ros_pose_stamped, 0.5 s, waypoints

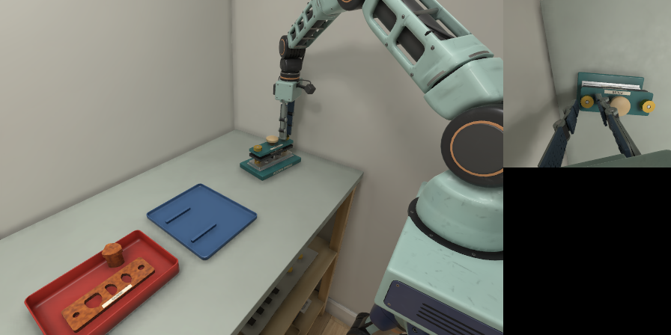R 550 -334 116, -1 0 -100, -15 99 0, 40. Base. Camera 98 471 514, 51 -68 -52, -80 -61 1
pose: {position: {x: 0.5502, y: -0.3336, z: 0.1157}, orientation: {x: 0.076, y: -0.997, z: -0.002, w: 0.004}}
gripper: {position: 0.0396}
base: {forward: 0.0000, left: 0.0000, turn_left: 0.000}

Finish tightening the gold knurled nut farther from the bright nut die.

pose: {position: {x: 0.5227, y: -0.3162, z: 0.1830}, orientation: {x: 0.076, y: -0.997, z: -0.001, w: 0.003}}
gripper: {position: 0.0796}
base: {forward: -0.0001, left: 0.0001, turn_left: 0.000}
